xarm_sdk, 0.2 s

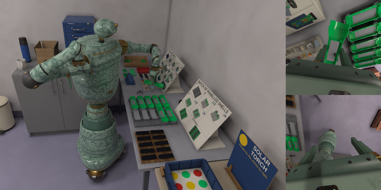R 238 -363 317, 1 0 -100, -43 -90 -1, 110. L 389 269 116, -1 3 -100, 16 -99 -3, 41. Base. Camera 1071 -1107 895, -42 75 -51, 85 52 6
right.set_servo_cartesian([237.7, -363.4, 317.0, -179.4, -0.6, -25.5])
right.set_gripper_position(850)
left.set_servo_cartesian([388.9, 269.3, 115.8, -178.2, 0.6, 9.4])
left.set_gripper_position(317)
base.move(0.0, 0.0, 0.0)

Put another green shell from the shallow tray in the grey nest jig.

right.set_servo_cartesian([237.5, -363.5, 317.0, -179.3, -0.6, -25.5])
left.set_servo_cartesian([428.4, 210.0, 115.1, -179.2, 0.3, -2.5])
left.set_gripper_position(270)
